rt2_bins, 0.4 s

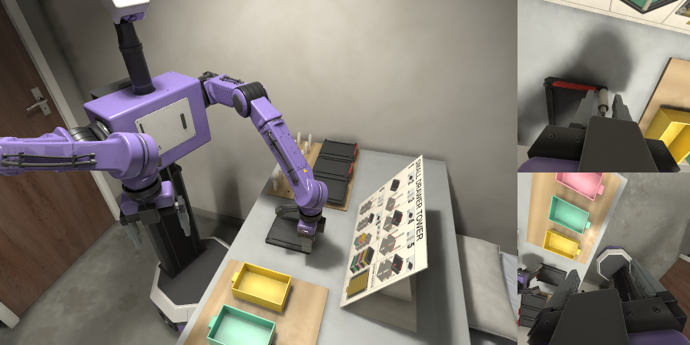R 474 -267 328, 0 0 -100, -58 -82 0, 94. L 621 96 51, 0 0 -100, 33 -94 0, 36. Base. Camera 941 -434 821, -55 57 -62, 75 65 -7

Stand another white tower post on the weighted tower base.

0 128 128 128 128 128 128 0 91 153 161 128 128 128 158 128 128 128
